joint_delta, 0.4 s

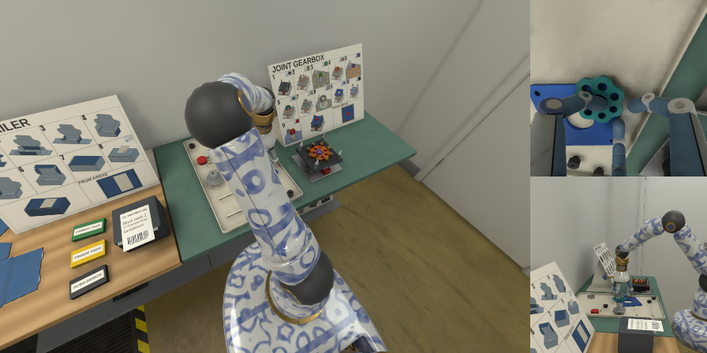R joints -25 35 -53 106 33 56 59, 487 -116 13, 0 0 -100, -21 -98 0, 31, tips 0 -26 132, 19 11 132, -19 12 133. Torso joints 446. Base. Camera 6 118 612, 54 -27 -80, -45 -89 0

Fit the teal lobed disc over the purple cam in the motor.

R499493493495491510503501t500503500i501501500m500500500
